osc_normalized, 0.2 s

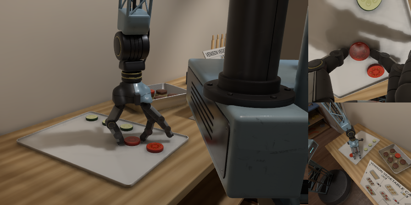R 473 353 27, 0 0 -100, 33 -95 0, 51, tips 0 -39 176, 30 119 162, 0 35 178, -30 114 165. Camera -340 305 398, 95 -2 -31, -2 -100 2

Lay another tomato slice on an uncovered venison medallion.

[-0.002, -0.001, 0.007, 0.000, 0.000, 0.000, 0.43, 0.000, 0.015, 0.001, 0.000, 0.000, 0.000, 0.000, -0.019, 0.000, 0.000, 0.000, 0.000]
